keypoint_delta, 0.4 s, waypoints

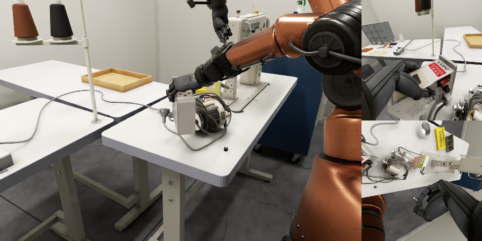R 152 139 904, 36 75 -56, 13 55 82, 0, tips 15 30 90, 17 43 92, 5 38 54, -8 36 48. L 8 286 814, -7 76 64, 99 0 11, 48, tips 13 -9 105, 16 -70 105, 2 -70 105, -11 -70 102. Camera 471, 0 42 91, 100 -1 0

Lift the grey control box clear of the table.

R501498499499501500499501500t500504498i500497498m500500500r500500500 L501495498484499499514499502t503456484i501527494m501517496r501507500
